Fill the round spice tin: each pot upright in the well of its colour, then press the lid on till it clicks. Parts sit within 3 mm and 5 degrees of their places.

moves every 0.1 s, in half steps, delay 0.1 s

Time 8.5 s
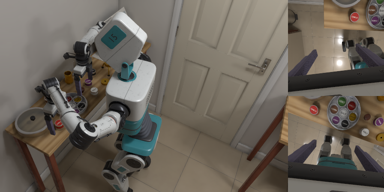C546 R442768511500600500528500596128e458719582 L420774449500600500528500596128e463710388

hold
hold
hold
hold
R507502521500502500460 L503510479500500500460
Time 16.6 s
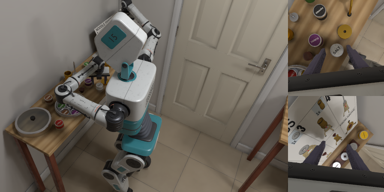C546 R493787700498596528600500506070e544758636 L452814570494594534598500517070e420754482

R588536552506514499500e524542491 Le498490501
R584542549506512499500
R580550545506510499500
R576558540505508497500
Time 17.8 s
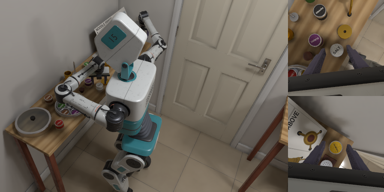C546 R525815718503594534600500492070e554773630 L452814570494594534598500517070e420753482

hold
R500500500 L503518501
L503536503
L503538501
L500530500500500500473
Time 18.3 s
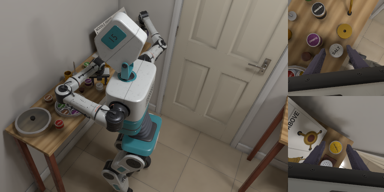C546 R525815718503594534600500492070e554773630 L453819570494594534598500518070e420756482

L500520500
L500510500
hold
hold
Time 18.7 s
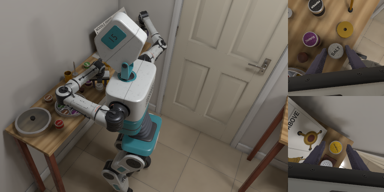C546 R525815718503594534600500492070e554773630 L453823571494594534598500518049e420758482

hold
hold
L500500500500500500492
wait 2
L499478498
L497454497
L488432488500498500500
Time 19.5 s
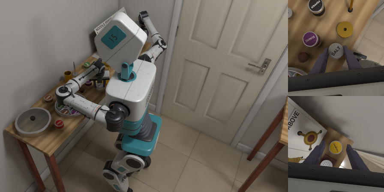C546 R525815718503594534600500492070e554773630 L453820570494594534598500518049e420756482

L476422476500492500500
L458430457500484500500
L445448442500478500500
L434470433500472500500e476478429
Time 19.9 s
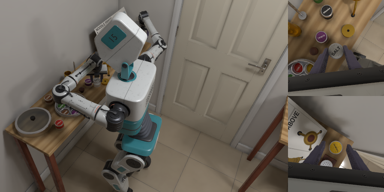C546 R525815718503594534600500492070e554773630 L446805563491594534597500526049e416749473

L431486431500466500500
L433496432499464498500
L434500433499464498500
L433502432498464501500
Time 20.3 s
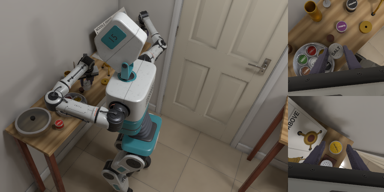C546 R525815718503594534600500492070e554773630 L431802548484594531587499549049e412747457

L433504430498466501500
L433510432498470501500
L439516438500476500500e499502436
L454520453500484500500e501506449
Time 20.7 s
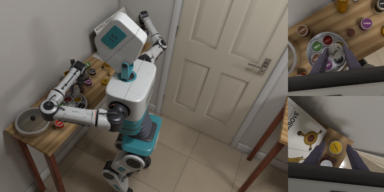C546 R525815718503594534600500492070e554773630 L416803533477594525572499569049e411748442

L473520470498492501500
L488514488498496501500
hold
L500500500
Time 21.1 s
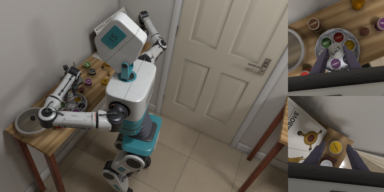C546 R525815718503594534600500492070e554773630 L411807528475594524568500573049e411750439

hold
R499504498 L500502500
R498518496 L502516499
R499534494 L504532498
R499538494 L504542498500498500500
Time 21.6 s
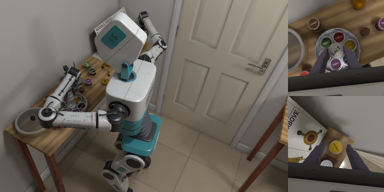C546 R525817718503594534600500492070e555775629 L411809527475594523568500573049e411752439

R501532497500500500473 L504544500
R500520500 L503538501
R500510500 L500528500
L500522500
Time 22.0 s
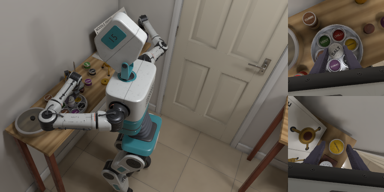C546 R525823717503594534600500492070e556776629 L412818527475594523568500574049e411757439

L500518500500500500510
L500512500500500500505
L500508500
hold
